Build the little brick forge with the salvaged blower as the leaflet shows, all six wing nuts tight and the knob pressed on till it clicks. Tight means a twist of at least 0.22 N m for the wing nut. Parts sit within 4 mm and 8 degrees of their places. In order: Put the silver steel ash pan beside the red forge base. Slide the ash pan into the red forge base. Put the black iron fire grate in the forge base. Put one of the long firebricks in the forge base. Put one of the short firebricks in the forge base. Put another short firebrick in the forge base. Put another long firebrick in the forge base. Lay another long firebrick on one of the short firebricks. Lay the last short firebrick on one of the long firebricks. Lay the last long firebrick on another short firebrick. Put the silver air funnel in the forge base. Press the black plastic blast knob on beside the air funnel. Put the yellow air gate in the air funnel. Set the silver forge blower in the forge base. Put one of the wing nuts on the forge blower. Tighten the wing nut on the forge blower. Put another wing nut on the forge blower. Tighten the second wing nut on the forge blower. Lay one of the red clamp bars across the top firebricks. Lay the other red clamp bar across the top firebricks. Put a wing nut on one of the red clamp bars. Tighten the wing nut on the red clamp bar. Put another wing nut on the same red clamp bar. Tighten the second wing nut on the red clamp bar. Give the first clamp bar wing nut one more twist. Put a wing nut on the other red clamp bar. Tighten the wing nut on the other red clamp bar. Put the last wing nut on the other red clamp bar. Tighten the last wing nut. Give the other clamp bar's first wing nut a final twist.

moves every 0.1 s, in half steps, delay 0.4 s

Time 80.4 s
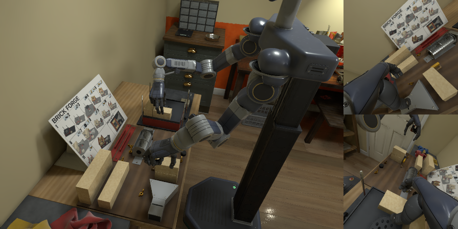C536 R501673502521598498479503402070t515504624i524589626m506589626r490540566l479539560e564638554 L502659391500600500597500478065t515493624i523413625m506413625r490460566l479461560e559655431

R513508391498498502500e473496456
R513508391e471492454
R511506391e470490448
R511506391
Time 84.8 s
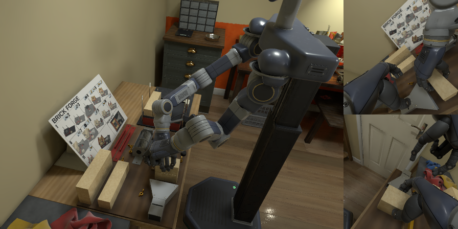C536 R510683413521598496483500402047t515515624i524577626m506577626r490540566l479539560e547629503 L502659391500600500597500478065t515493624i523413625m506413625r490460566l479461560e559656431

Rr500500497l501500497
Rt504546482i498475494m500476492r500500497
R502480502r500500497l500500497
R502446504m499475491r500500497l500500498
R502428526
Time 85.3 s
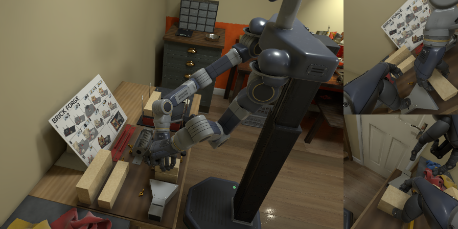C536 R510683413521598497483500402043t515518624i524576625m506576625r490540563l479539557e547629503 L502659391500600500597500478065t515493624i523413625m506413625r490460566l479461560e559656431

R504434562t506546481r500501497l500501498
R504454592e501514580
R503476606500502500500e512522585
R503490612r499501499l500501499e522526583
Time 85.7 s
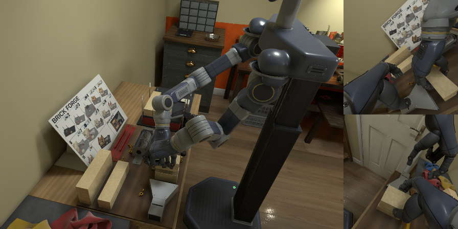C536 R510676413520598496483500402043t514517624i524575625m507576625r491540560l479539554e546628504 L502659391500600500597500478065t515493624i523413625m506413625r490460566l479461560e559656431

R505492612e529526576
R505492612e533522570
R503492612r500501499l500501499e534518566
R503492612500500498500e536516562
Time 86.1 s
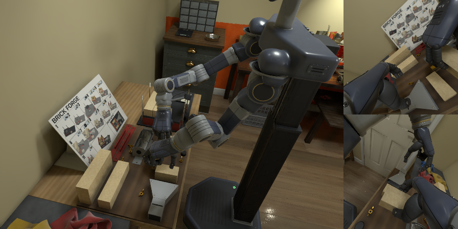C536 R510668434520598496481500402043t515518624i524575625m506576625r491541557l479540552e546631520 L502659391500600500597500478065t515493624i523413625m506413625r490460566l479461560e560655431

R503492612e536512556
R503494612e538510552
R503492612e535506548
R503492610e535504544
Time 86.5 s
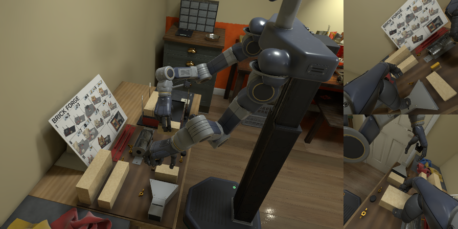C536 R510666458520598496481499402043t515518624i524575625m506576625r490542557l478541551e554637537 L502659391500600500597500478065t515493624i523413625m506413625r490460566l479461560e560655431

R503492610502502500500e533500542
R503492612e529496540
R503492612e525494538
R501492612e520490537
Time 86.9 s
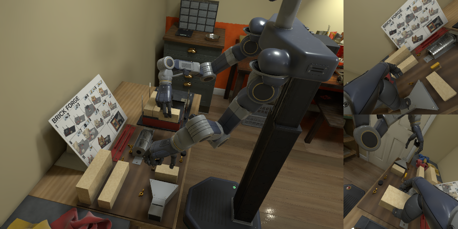C536 R510665483520598495481499402043t515518624i524575625m506576625r490542556l478542551e562640548 L502659391500600500597500478065t515493624i523413625m506413625r490460566l479461560e560655431

R501490610e518486535
R503490610e516482533
R503492610e514478533
R502500596500502500500e510482529
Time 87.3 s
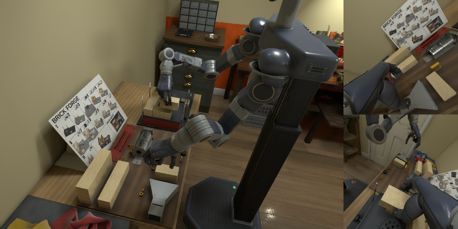C536 R510663507520598496480500402043t515518624i524575625m506576625r490542556l478542551e570640557 L502659391500600500597500478065t515493624i523413625m506413625r490460566l479461560e560655431

R503514570e507488520
R503518542
R501510518
R502500502
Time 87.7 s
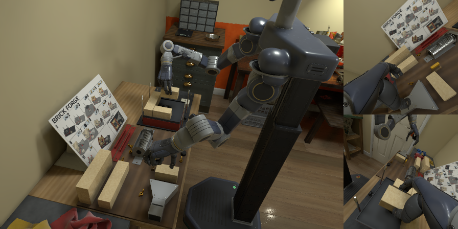C536 R510662531520598495480499402043t515518624i524575625m506576625r490542556l478542551e574636565 L502659391500600500597500478065t515493624i523413625m506413625r490460566l479461560e560655431

hold
hold
R502498498
hold
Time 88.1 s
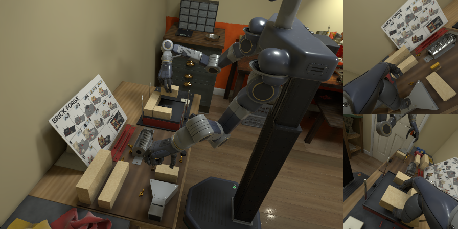C536 R511665540520598495479499402043t515518624i524575625m506576625r490542556l478542551e576635567 L502659391500600500597500478065t515493624i523413625m506413625r490460566l479461560e560655431

R500498496
R500498494
R502498496
hold
Rt507546481i497475493m499476491r500501499
hold
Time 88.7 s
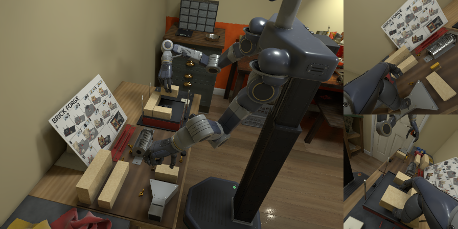C536 R510665539520598495479500402043t515518624i524575625m506576625r490542556l478542551e576635567 L502659391500600500597500478065t515493624i523413625m506413625r490460566l479461560e560655431

R502498500502500498500
R502502502504500496500
R502524500
R502546500t503547481
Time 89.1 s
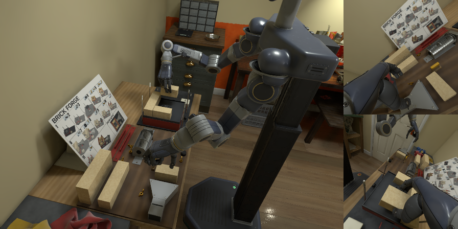C536 R510665539520598495479500402043t515518624i524575625m506576625r490542556l478542551e576635567 L502659391500600500597500478065t515493624i523413625m506413625r490460566l479461560e560655431

R504558500
R504554500500500500500
R502538500
R500520500
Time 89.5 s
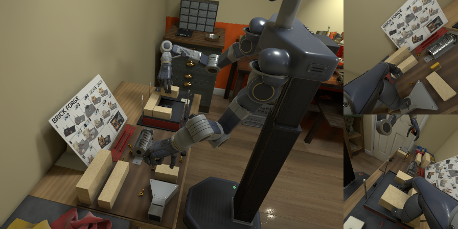C536 R510668539522598497479502402043t518517624i523576625m505575625r490543555l478542551e575635567 L502659391500600500597500478065t515493624i523413625m506413625r490460566l479461560e560655431

R496508502
R492502505t502547481
R494500504
R498502502
